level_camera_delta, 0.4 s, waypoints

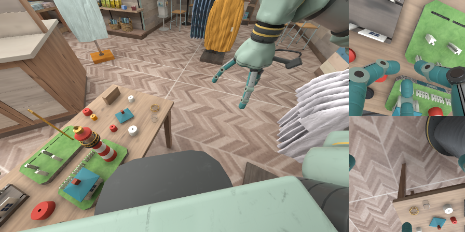R 217 256 325, 0 100 0, -92 0 -39, 142, tips 0 -82 147, 71 41 147, -71 41 147. L -618 424 84, 1 100 0, -49 0 87, 23, tips 0 20 147, 17 -10 146, -17 -10 146. Base. Camera 1339, 0 79 62, 100 0 0

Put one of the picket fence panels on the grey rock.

R500500500500500500500m500500500 L438553465500457501501t500500500i500500500m500500500 B500500500
